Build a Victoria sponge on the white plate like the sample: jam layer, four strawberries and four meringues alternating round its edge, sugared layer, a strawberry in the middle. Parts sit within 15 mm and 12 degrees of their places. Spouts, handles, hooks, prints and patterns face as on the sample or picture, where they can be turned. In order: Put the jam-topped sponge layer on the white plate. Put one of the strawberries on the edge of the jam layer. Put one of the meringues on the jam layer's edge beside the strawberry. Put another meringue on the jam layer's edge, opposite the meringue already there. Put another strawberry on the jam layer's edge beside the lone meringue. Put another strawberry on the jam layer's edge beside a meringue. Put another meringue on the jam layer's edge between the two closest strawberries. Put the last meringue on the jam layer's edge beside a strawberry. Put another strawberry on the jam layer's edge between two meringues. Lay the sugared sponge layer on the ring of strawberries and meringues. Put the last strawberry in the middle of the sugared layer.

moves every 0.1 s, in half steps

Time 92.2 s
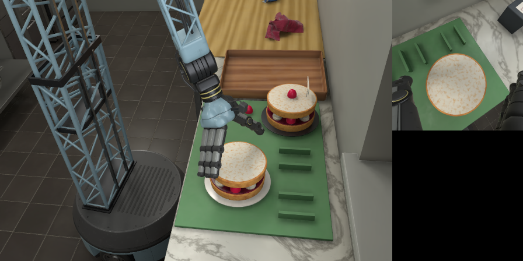C542 R507702446534587466433497426153t500390665i530626655m500622659r470622659e454531466

Rr500504496
hold
R500500500
R502500504t500520511i500499501m500467519r500502498
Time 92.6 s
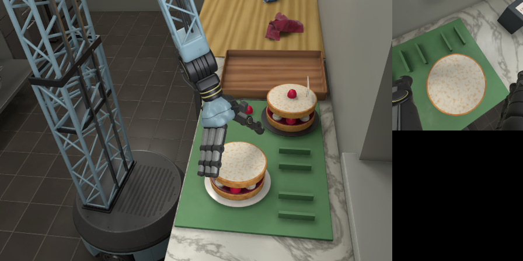C542 R507702446534588466433497426153t500390665i530626655m500622659r470622659e454530466

R505500524498498499500t500524511m500464519
R508504546497496498500t500525510m500465515
R513506572495494496500t500519504i500499501m500480504
R518508593494492495500m500486501e538520519
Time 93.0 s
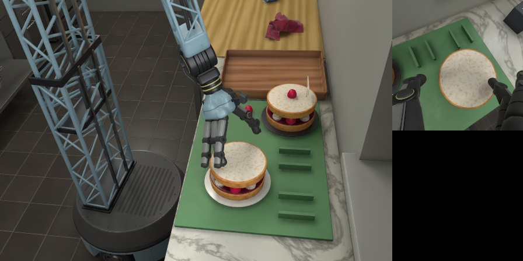C542 R510703458537586465435497424140t500417676i530625656m500581678r470621660e457532467

R522510604492490494500t500507500m500489500e546528522
R521510608492490491500t500504500m500489500e549534522
R520510610492490491500t500504500m500489500e550540523
R521512608490488493500t500505500m500489500
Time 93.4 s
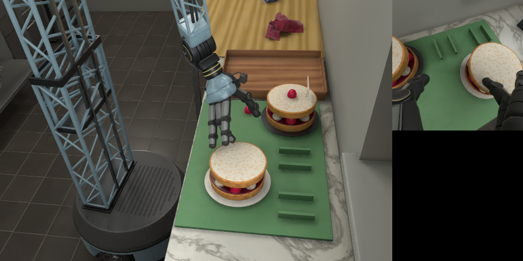C542 R514705481544582463441495419121t500423677i530625657m500567678r470621660e467539472

R521514608490488493500t500507500m500489500
R523510610492488491500t500509499m500489500
R520510610492488491500t500509499m500488500
R520512607492488491500t500509499m500488500
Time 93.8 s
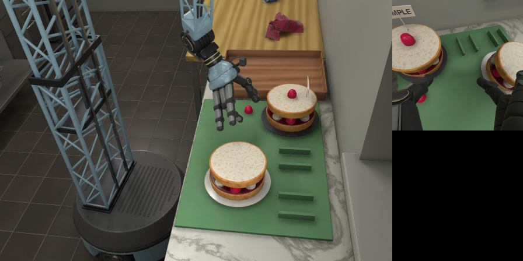C542 R519707501551577462447493415101t500431676i530625657m500555678r470621660e480549481

R521514608490488493500t500509500m500488496
R521520606490490493500t500509500m500488490
R518540596492490491500t500510500m500489486
R515558581493490492500t500510500m500490486
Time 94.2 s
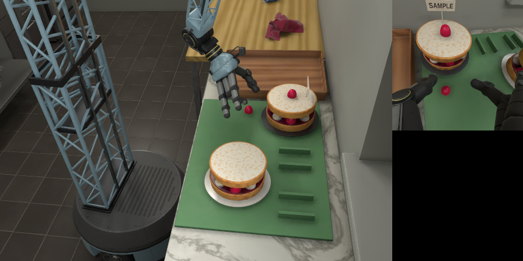C542 R524714526559571462455490411072t500442676i530625657m500537667r470621660e493563493

R509568552495492496500t500510500m500497493
R504564525497496498500t500510497m500497496
R501544508t500511491
R499520502t500512486
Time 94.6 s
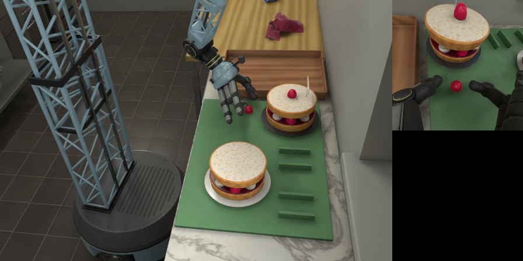C542 R525725531561569461457488411057t500453673i530625657m500534661r470621660e497579500

Rt500511485
Rt500504492
R501500498t500501496
Rt500500498
